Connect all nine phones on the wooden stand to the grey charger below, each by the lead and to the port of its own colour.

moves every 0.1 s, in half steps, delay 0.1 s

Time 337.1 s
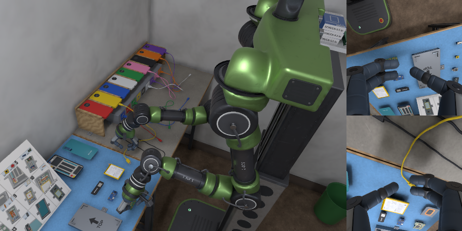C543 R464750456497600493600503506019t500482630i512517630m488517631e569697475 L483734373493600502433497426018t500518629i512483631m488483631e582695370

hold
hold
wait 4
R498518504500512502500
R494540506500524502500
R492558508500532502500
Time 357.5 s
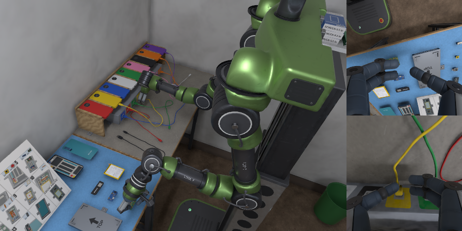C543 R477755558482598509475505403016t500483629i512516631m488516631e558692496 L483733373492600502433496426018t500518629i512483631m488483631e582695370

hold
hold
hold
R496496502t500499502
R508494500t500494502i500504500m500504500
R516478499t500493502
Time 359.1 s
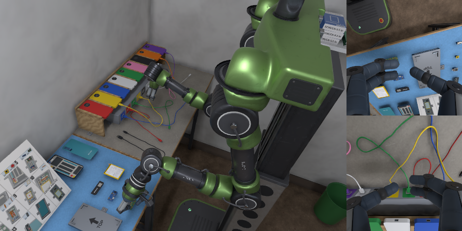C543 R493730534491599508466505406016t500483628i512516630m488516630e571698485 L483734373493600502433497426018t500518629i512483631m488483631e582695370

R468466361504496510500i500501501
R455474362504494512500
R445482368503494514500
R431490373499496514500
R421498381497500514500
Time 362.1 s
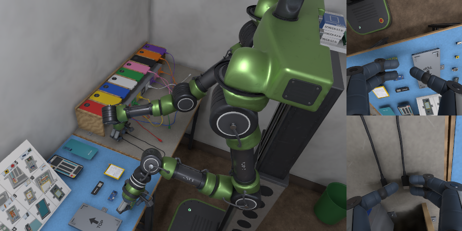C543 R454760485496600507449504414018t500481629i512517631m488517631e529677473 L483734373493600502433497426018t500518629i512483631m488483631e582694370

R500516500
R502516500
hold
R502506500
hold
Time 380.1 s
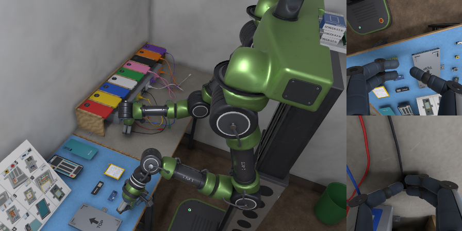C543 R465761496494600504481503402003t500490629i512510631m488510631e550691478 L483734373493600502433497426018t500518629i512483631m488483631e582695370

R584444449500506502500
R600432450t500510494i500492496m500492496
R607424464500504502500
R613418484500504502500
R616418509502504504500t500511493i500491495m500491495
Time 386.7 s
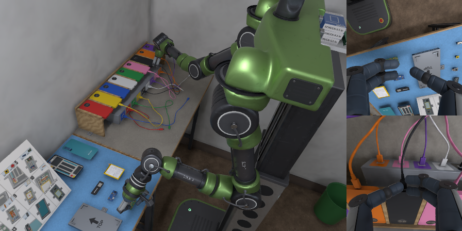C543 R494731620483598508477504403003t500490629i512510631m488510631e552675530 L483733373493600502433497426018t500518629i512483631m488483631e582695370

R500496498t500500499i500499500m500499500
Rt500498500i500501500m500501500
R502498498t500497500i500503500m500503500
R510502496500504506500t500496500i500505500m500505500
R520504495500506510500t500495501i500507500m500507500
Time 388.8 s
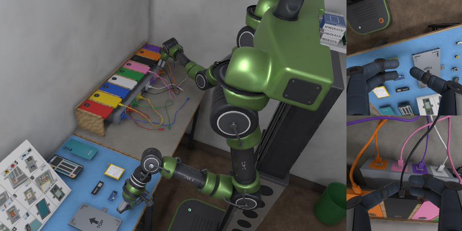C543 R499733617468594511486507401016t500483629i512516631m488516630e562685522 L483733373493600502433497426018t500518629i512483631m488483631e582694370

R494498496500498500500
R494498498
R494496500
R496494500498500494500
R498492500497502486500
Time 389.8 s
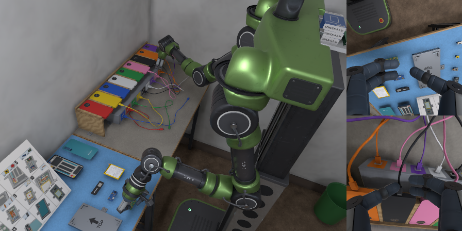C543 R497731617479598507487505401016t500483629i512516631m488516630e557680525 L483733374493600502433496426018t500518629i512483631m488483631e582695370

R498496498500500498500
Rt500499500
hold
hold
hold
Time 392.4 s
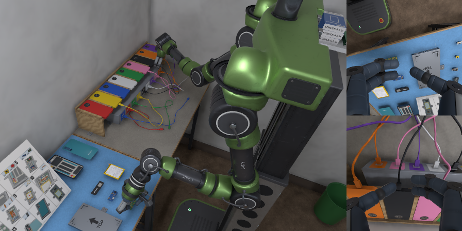C543 R499726614481598510476505403026t500476630i512520631m488520630e559683522 L482734373493600502433497425018t500518629i512483631m488483631e582694370

R607468434494500488500t500505500i500497500m500497500
R598486414495500482500t500503498i500497499m500498499
R584504397495502482500t500508495i500493497m500493497
R571518385495504486500t500503498i500498499m500498499
R563528378496504490500t500506498i500496499m500496499
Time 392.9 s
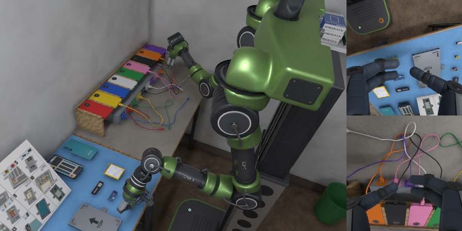C543 R520722599490599507476504403015t500483627i512515629m488516629e570693509 L483733373493600502433496426018t500518629i512483631m488483631e582695370

R559534376496504494500t500498503i500502502m500502502
R557538376498504496500
R555540378498504496500
R553540380498504498500t500498501
R548536390498504498500i500501500
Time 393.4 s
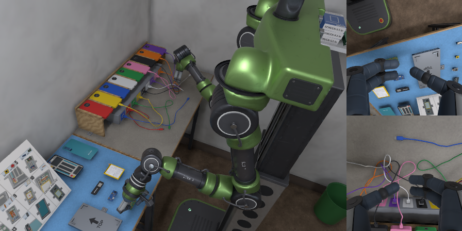C543 R531729574494600506473504404017t500482629i512516631m488517630e584700488 L483733373493600502433496426018t500518629i512483631m488483631e582695370

R540532406
R527522437
R515512467
hold
hold
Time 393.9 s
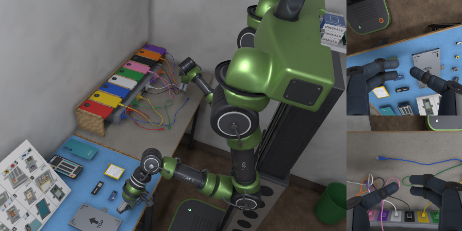C543 R538734559494600506472504404018t500482630i512517631m488517630e592700477 L483733373493600502433497426018t500518629i512483631m488483631e582695370

hold
hold
R502492498 L502494498
R502480498e500482500 L502480498e500482500
R502462498e500464500 L502464498e500464500
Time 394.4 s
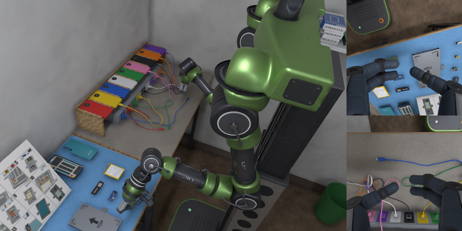C543 R538734559495600505472504404018t500482630i512517631m488517630e592700478 L483733373493600502433497426018t500518629i512483631m488483631e582694370

R500450500e500450500 L500450500e500450500
R502448500e500446500 L502448500e500446500
R502458500e500456500 L502458500e500456500
hold
R502490498
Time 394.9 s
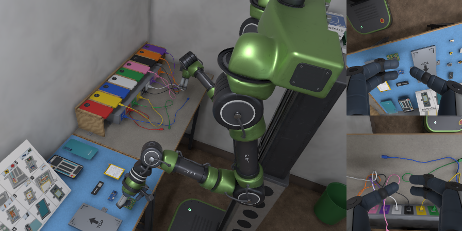C543 R538725559495600505472504404018t500482630i512517631m488517630e592691478 L483724373493600502433497426018t500518629i512483631m488483631e582685370

hold
hold
B500499500
B500493500
B500482500
B500471500
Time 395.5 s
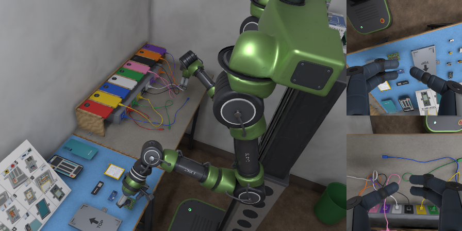C543 R538724560495600506472504404018t500482630i512517631m488517630e594690481 L483724374493600502433497426018t500518629i512483631m488483631e583685374

B500461500
B500453500
B500446500
L502498500 B500442500
B499439500
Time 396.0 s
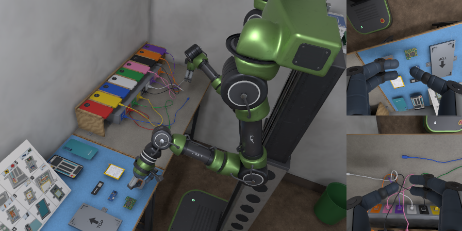C543 R548725584495600505472504404018t500482630i512517631m488517630e603690505 L493723398493600502433497426018t500518629i512483631m488483631e593685398

B499439499
B500441499
B500446500
B500451500
B500459500
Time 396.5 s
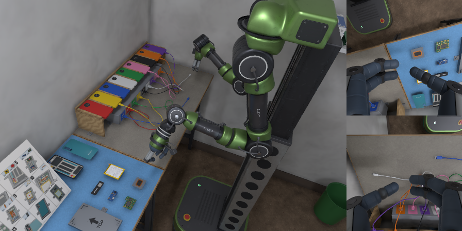C543 R560725614494600505472503404018t500482630i512517631m488517630e615690534 L505723428492600502433496426018t500518629i512483631m488483631e605685427

B500468500
B500478500
B500488500
hold
hold
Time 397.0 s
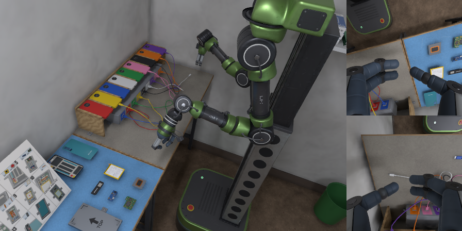C543 R565725626494600505472503404018t500482630i512517631m488517630e619690543 L510723440492600502433496426018t500518629i512483631m488483631e609685437

hold
hold
hold
R502502504500502500500t500501500i500499500m500499500
R500508510500516500500t500502499
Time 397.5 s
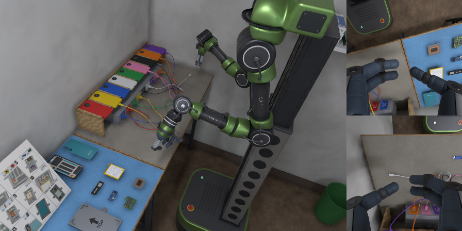C543 R564725625495600505471504404018t500482630i512517631m488517630e619690543 L509723439493600502433497426018t500518629i512483631m488483631e609685436

R495516516500530500500t500506497i500496498m500496498
R491524522500542500500t500502499i500498499m500498499
R489526526500546500500t500505498i500496499m500496499
R489528528500548500500t500498502i500501501m500501501
R491528528500550500500i500501501
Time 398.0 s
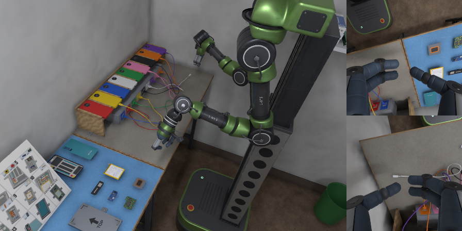C543 R563729629496600506450503413010t500487628i512514629m488513629e614690549 L509723439493600502433497426018t500518629i512483631m488483631e609685436

R491528526500550500500
R491528526500550500500
R491528524502548500500
R491528524502548500500
R489528524500548500500
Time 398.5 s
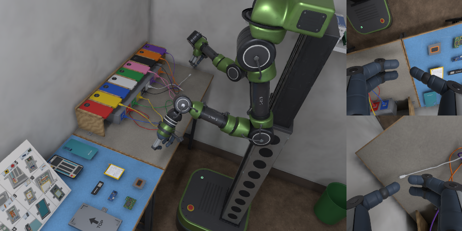C543 R561735635498600507423503436014t500484630i512515630m488515630e606689557 L509723439493600502433497426018t500518629i512483631m488483631e609685436

R489528524500548500500
R489530524500550500500
R489532522500550500500
R489532520500550500500
R489532518500548500500
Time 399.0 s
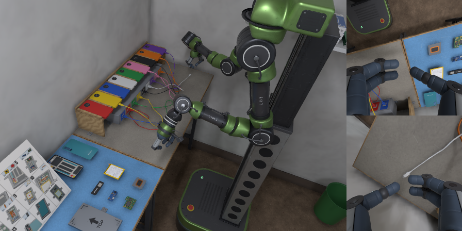C543 R558742640501600508406503467014t500484630i512515630m488515630e598686566 L509723439493600502433497426018t500518629i512483631m488483631e609685436

R489534518500548500500
R489534518500548500500
R491536516502548502500
R491538514502548502500
R494540510500548502500
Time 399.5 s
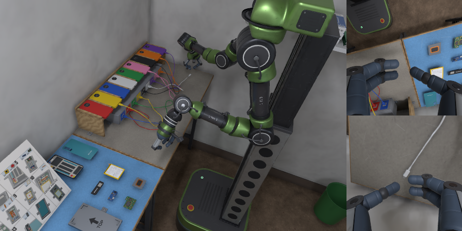C543 R556749644503600507400503501014t500484630i512515630m488515630e592681576 L509723439493600502433497426018t500518629i512483631m488483631e609685436

R494542510500548500500
R496544506500548500500
R496544504500544500500
R498530500500530500500
R500516498500516500500
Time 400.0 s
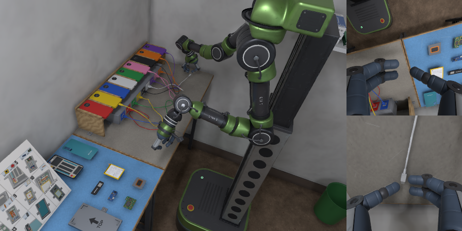C543 R554759645505600506406503533014t500484630i512515630m488515630e586675585 L509723439493600502433497426018t500518629i512483631m488483631e609685436

R502504498
hold
hold
hold
R502498498498502500500
R506498496498504500500
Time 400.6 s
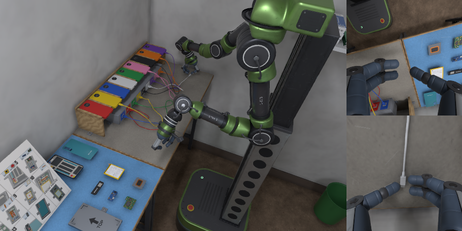C543 R554760645506600506407503537014t500484630i512515630m488515630e585674586 L509723439493600502433497426018t500518629i512483631m488483631e609685436

R506504496
R504510496
R502514498
R502514498
R502512498
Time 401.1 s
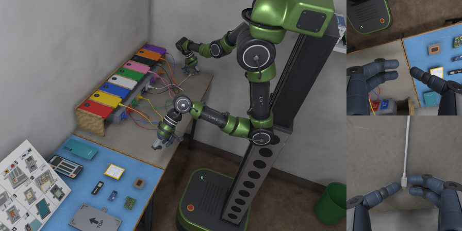C543 R555762645506600505408504539014t500484630i512515630m488515630e585673587 L509723439493600502433497426018t500518629i512483631m488483631e609685436

hold
hold
Rt500504500i500496500m500496500
Rt500505500i500495500
Rt500505500m500495500
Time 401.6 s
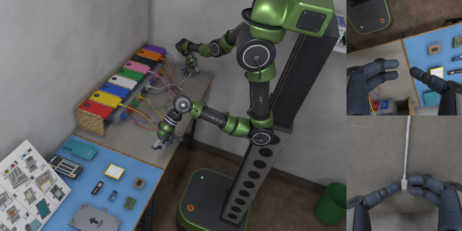C543 R555763645506600505408504539009t500487630i512512631m488513630e584673587 L509723439493600502433497426018t500518629i512483631m488483631e609685436

Rt500505500i500495500m500495500
Rt500500499i500501500
Rt500499499i500500499m500498500
Rt500505497i500497498m500498498
Ri500496498
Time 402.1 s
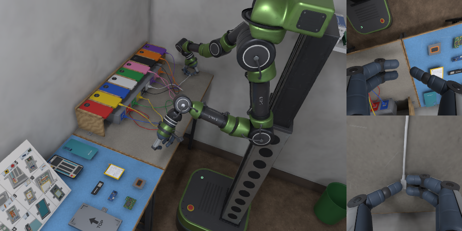C543 R555763645506600505408504539006t500488629i512512631m488510631e584673587 L509723439493600502433497426018t500518629i512483631m488483631e609685436

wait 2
Rm500496498
Rt500504498i500496499
hold
Rt500505497i500496498m500495497
R502494498
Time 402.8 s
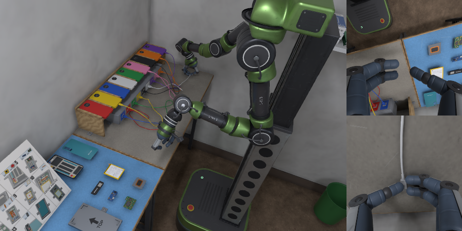C543 R555763645506600505408504539003t500490628i512511631m488511630e584673587 L509723439493600502433497426018t500518629i512483631m488483631e609685436

R502478498500494500500t500506497i500495497m500494497
R504462498502484502500
R508450496504472504500t500507496i500494497m500493497
R512444494506462504500
R514440493508456504500t500509494m500493496
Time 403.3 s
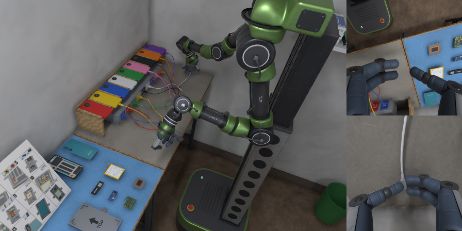C543 R556756645504600507404502527003t500490629i512510630m488510630e589678581 L509723440493600502433496426018t500518629i512483631m488483631e609685436

R516434493506452502500i500493496m500492496
R518428491506452500500
R520422493504452498500t500510493
R520416491502452496500
R520410493500452496500t500511492i500491495m500491495
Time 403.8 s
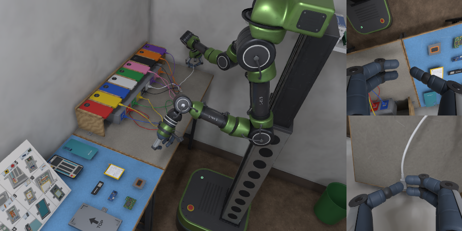C543 R559741644500599511400501493003t500490629i512510631m488510630e597684570 L509723439493600502433497426018t500518629i512483631m488483631e609685436

R522404491498452496500
R522402491498454496500
R522400493496456496500t500513491m500489494
R520402493496456496500i500490494
R520402493496456496500
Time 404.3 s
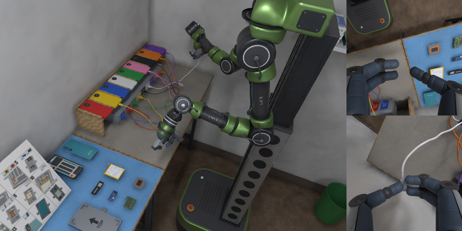C543 R563721643499600509408502461003t500490629i512510631m488510630e601686566 L509723439493600502433497426018t500518629i512483631m488483631e609685436

R520406491498458496500t500514490i500489494
R518416491498462498500
R514432493500470498500t500515489i500488493m500488493
R510456496500480500500
hold
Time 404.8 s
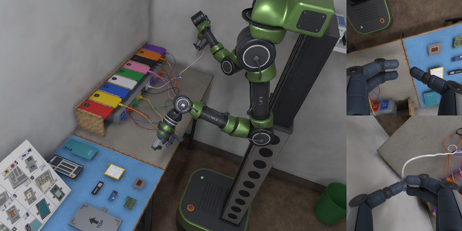C543 R566706641498600508420503439003t500490629i512510631m488510630e602687565 L509723439493600502433497426018t500518629i512483631m488483631e609685436

Rt500516487i500487492m500487492
hold
R502498498
Rt500517486i500486491m500485491
R502496496
R504490496502498500500t500518485i500485491
R506486496
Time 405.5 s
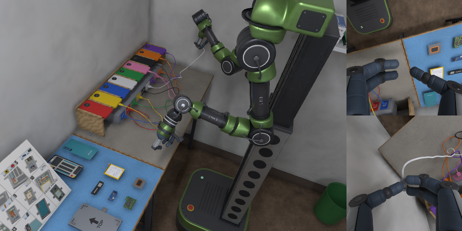C543 R566705641498600508421503438003t500490629i512510631m488510630e602687565 L509723439493600502433497426018t500518629i512483631m488483631e609685436

R506484496504498500500
R506486496t500519484i500484490m500484490
R506486494504498500500
R508484494
R508484496504498500500
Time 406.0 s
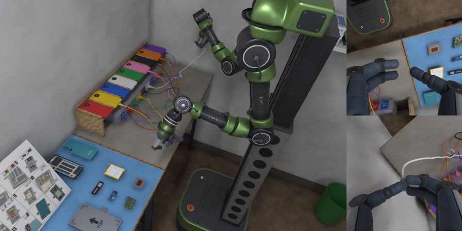C543 R567702641498599510422505437003t500490629i512510631m488510630e602687564 L509723439493600502433497426018t500518629i512483631m488483631e609685436

R508484496
R506484496504498500500
R506484496
R506486494504496498500
R506486494
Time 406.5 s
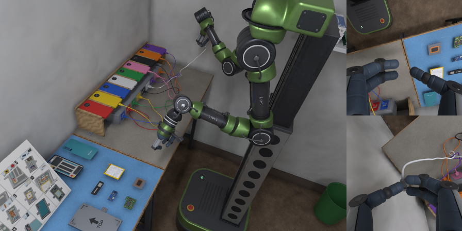C543 R568699641498599512423506436003t500490629i512510631m488510630e603687564 L509723439493600502433497426018t500518629i512483631m488483631e609685436

R506484494504496500500
R508484496
R508484496504498500500
R508484496
R506484496504498500500
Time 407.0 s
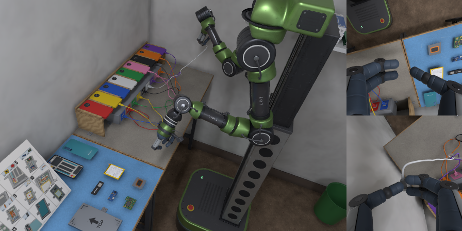C543 R569696640498599515424508435003t500490629i512510631m488510630e603687563 L509723439493600502433497426018t500518629i512483631m488483631e609685436

R506484494
R506484494504498500500
R506484494
R506484496504498500500
R508486496
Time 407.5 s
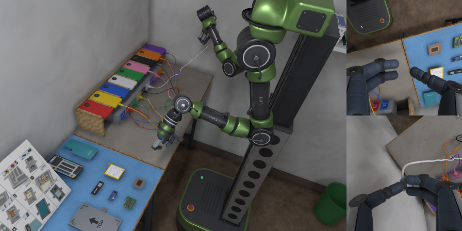C543 R570693639498599517425509434003t500490629i512510631m488510630e604688562 L509723439493600502433497426018t500518629i512483631m488483631e609685436

R508484496504496500500
R508484496
R506484496
R506486494502498500500
R506484496504498500500
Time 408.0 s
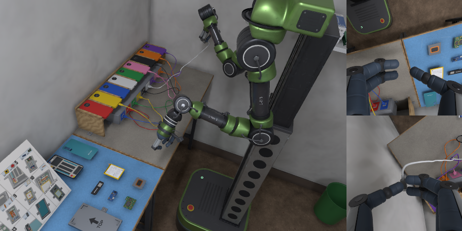C543 R572690639497598519426511433003t500490629i512510631m488510630e604688562 L509723439493600502433497426018t500518629i512483631m488483631e609685436

R506488496
hold
R504496496
hold
hold
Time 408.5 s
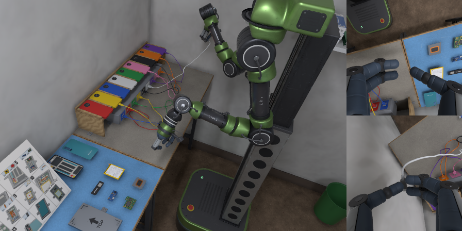C543 R572689639497598520427512433003t500490629i512510631m488510630e604688562 L509723439493600502433497426018t500518629i512483631m488483631e609685436

R502498498
hold
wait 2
R487504481498494500500
R469512461496486498500
R448520434492478498500
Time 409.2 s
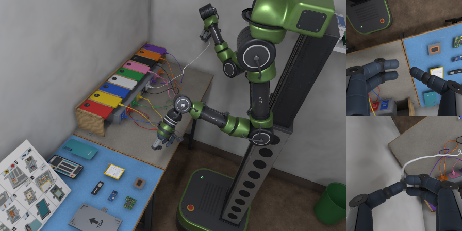C543 R570689636497598519429511431003t500490629i512510631m488510630e604688561 L509723439493600502433497426018t500518629i512483631m488483631e609685436

R435526415490472498500
R426530403490470500500
R422532397492468500500
R420534395492470500500
R420534393494470500500
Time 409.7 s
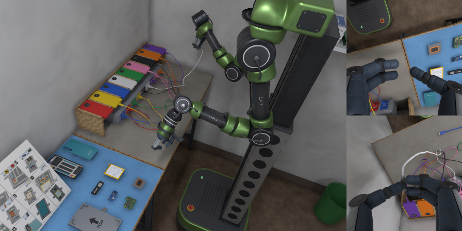C543 R555696617495599513445508417003t500490629i512510631m488510630e606689553 L509723439493600502433497426018t500518629i512483631m488483631e609685436

R420536393494470502500
R420534393496472502500
R420534393496474502500
R422534391498476502500
R422534391498478504500
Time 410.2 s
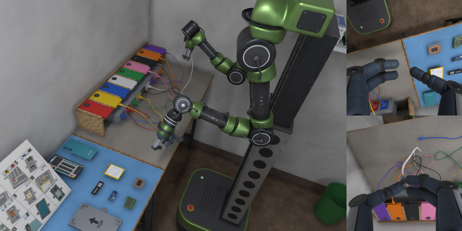C543 R538703595493599510462506408003t500490629i512510631m488510630e607690549 L509723439493600502433497426018t500518629i512483631m488483631e609685436

R422536391498478504500
R420536393498482504500
R420536395498484504500
R418538397498488504500
R416540399498490504500
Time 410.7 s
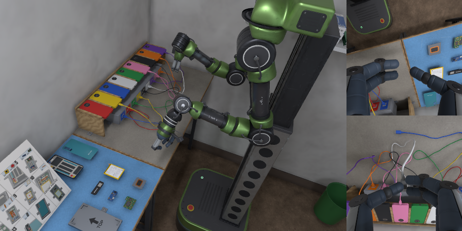C543 R521711573490599508474505404003t500490629i512510631m488510630e601689546 L509723439493600502433497426018t500518629i512483631m488483631e609685436

R414542401
R414542405498498502500
R407544410496506502500
R403546420496510502500
R392548444496516498500
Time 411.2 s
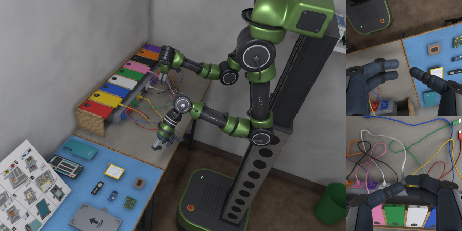C543 R501720554489599507474504404003t500490629i512510631m488510630e587685542 L509723439493600502433497426018t500518629i512483631m488483631e609685436

R385548468496520492500
R386542498496518492500
R395536518498514494500
R415528527
R435520526
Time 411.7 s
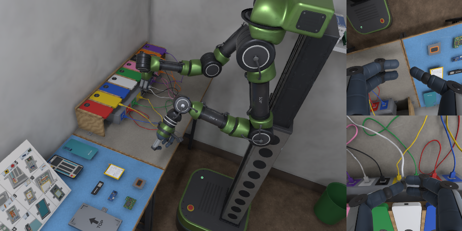C543 R479729553495600506463504407003t500490629i512510631m488510630e561671540 L509724439493600502433497426018t500518629i512483631m488483631e609685436

R461512517
hold
hold
hold
R502498502500500500500
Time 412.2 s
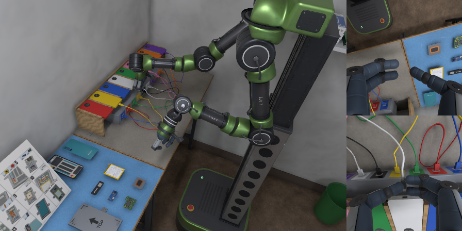C543 R474731554495600506463504407003t500490629i512510631m488510630e556667540 L509723439493600502433497426018t500518629i512483631m488483631e609685436

hold
hold
R494498504
R488498508502500500500
R484496509
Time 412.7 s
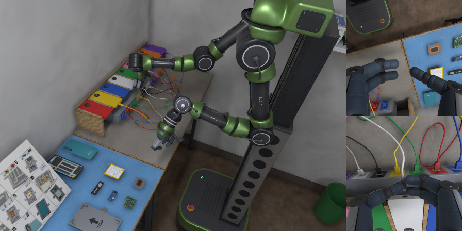C543 R472731555495600506463504407003t500490629i512510631m488510630e555666540 L509723439493600502433497426018t500518629i512483631m488483631e609685436

R486498509
R488498508
R492498506
R494498502
hold
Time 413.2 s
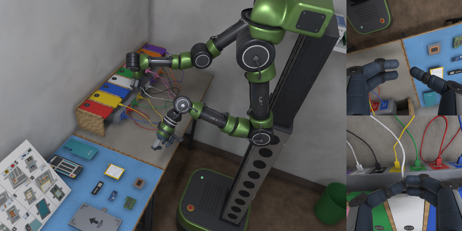C543 R470731556495600507463505407003t500490629i512510631m488510630e551663541 L509724439493600502433497426018t500518629i512483631m488483631e609685436

hold
R502496504t500520483m500484491
hold
hold
R502498502
